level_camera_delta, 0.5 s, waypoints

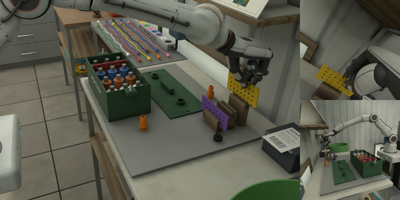R 309 435 826, 25 96 10, 89 -27 37, 1, tips 21 56 177, 33 78 178, 9 78 177, -14 58 81, -31 58 73. Base. Camera 612, 0 52 85, 100 0 0

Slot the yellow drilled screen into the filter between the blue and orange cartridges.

R448476519499480502499t501512496i500496498m500494497r499503499l501500500 B500500500
